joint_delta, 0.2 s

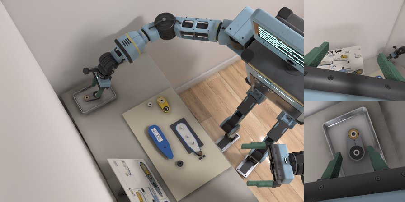R joints 93 65 -80 57 -99 51 14, 595 -648 66, 43 -16 -89, -34 -94 0, 58. L joints 80 32 -18 129 -125 68 15, 515 118 480, 72 -69 -7, -69 -71 -11, 110. Torso joints 424. Base. Camera 911 126 1444, -31 -34 -89, -73 69 -2

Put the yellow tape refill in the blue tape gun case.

R511572514623522531450500 L500500500500500501501500 B500500500
